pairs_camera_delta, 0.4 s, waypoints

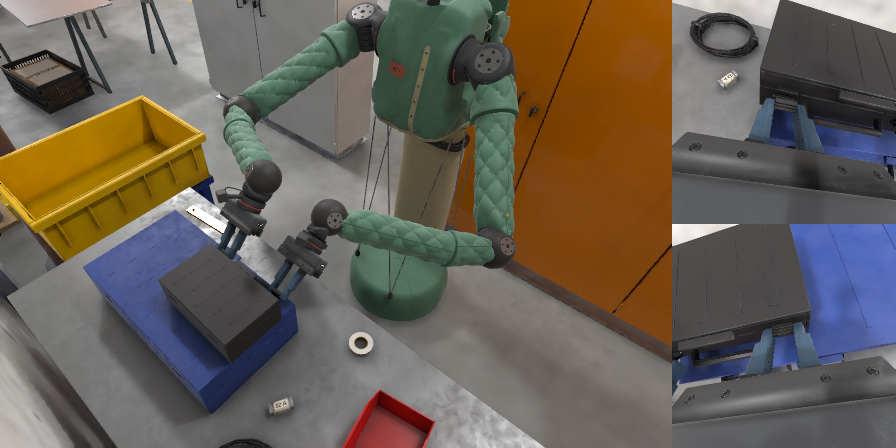R -274 67 1082, -47 87 16, -74 -49 47, 26. L -132 157 1015, -56 83 -3, -74 -49 46, 26. Camera 1021, 0 -69 -72

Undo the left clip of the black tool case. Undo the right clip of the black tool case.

R: position x=-1 y=+1 z=+0 rotation rx=+0.0 ry=+0.1 rz=+0.1 grip=-6 | L: position x=-1 y=+13 z=+13 rotation rx=-3.9 ry=-2.1 rz=+2.7 grip=-6
